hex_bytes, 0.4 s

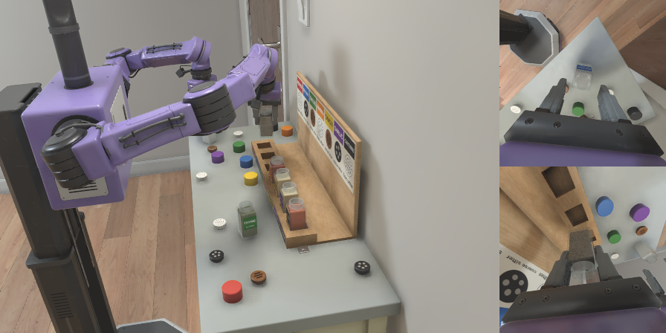R 13 512 1249, 2 94 35, -100 -1 8, 45. L -187 548 1427, 0 100 0, 67 0 75, 58. Base. Camera 660, -3 47 88, 100 7 0

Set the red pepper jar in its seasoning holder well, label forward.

661880A1073B80F5E8A1880080080080080080061D800800800
